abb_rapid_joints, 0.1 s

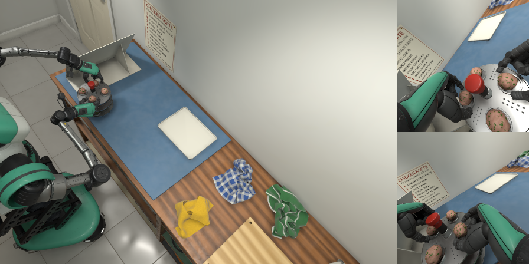R joints 63 12 -68 121 -6 -98 135, 496 106 157, 58 66 -48, 75 -66 0, 29, tips 14 16 124, 15 77 126, 6 43 74, -10 40 66, -21 39 60. L joints 131 58 -112 103 96 -56 17, 566 197 163, 0 0 -100, -89 46 0, 32, tips 14 -14 124, 15 -80 126, 7 -43 74, -10 -41 66, -22 -39 59. Torso joints 206. Base. Camera 227 -820 1354, 42 31 -85, 74 -65 13
T_ROB_R: MoveAbsJ [63.2,12.1,-67.6,121.1,-5.8,-97.8,135.1], vmax, fine, tool0;
T_ROB_R: g_MoveTo 29.2;
T_ROB_R: Set_thumb [14.4,16.0,124.2];
T_ROB_R: Set_index [14.8,77.3,125.8];
T_ROB_R: Set_middle [6.5,43.1,74.4];
T_ROB_R: Set_ring [-10.1,39.8,66.5];
T_ROB_R: Set_little [-21.0,39.3,59.5];
T_ROB_L: MoveAbsJ [130.6,58.4,-111.8,103.0,95.8,-55.5,17.2], vmax, fine, tool0;
T_ROB_L: g_MoveTo 32.4;
T_ROB_L: Set_thumb [14.5,-14.1,124.4];
T_ROB_L: Set_index [14.8,-79.7,125.9];
T_ROB_L: Set_middle [6.6,-43.3,74.3];
T_ROB_L: Set_ring [-9.9,-40.7,65.6];
T_ROB_L: Set_little [-21.6,-38.9,59.0];
Set_torso [206.3];
Set_base [0.0,0.0,0.0];

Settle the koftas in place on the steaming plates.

T_ROB_R: MoveAbsJ [63.2,12.2,-67.5,121.2,-5.7,-97.8,135.1], vmax, fine, tool0;
T_ROB_R: Set_thumb [14.5,15.7,124.2];
T_ROB_R: Set_middle [6.4,43.1,74.4];
T_ROB_R: Set_ring [-10.2,39.8,66.5];
T_ROB_R: Set_little [-20.7,39.4,59.5];
T_ROB_L: MoveAbsJ [130.5,58.2,-111.8,102.8,95.8,-55.5,17.2], vmax, fine, tool0;
T_ROB_L: g_MoveTo 32.6;
T_ROB_L: Set_thumb [14.6,-13.5,124.3];
T_ROB_L: Set_index [14.8,-79.9,125.9];
T_ROB_L: Set_middle [6.6,-43.3,74.4];
T_ROB_L: Set_ring [-9.9,-40.8,65.6];
T_ROB_L: Set_little [-21.2,-39.1,58.5];
Set_base [0.1,-0.1,0.0];
